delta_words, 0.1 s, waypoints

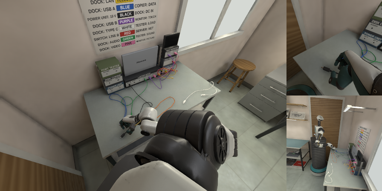R -105 669 294, -27 91 -32, -76 0 65, 10, tips 17 30 106, 18 64 108, 7 44 74, -10 40 66, -21 39 60. Base. Head -56 48. Camera 1496, 1 75 66, 100 -1 0

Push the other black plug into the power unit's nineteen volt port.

R left 8 down 9 near 10 tipaway 0t500500500m500500500r500500500l500500499 B500500500 E502500
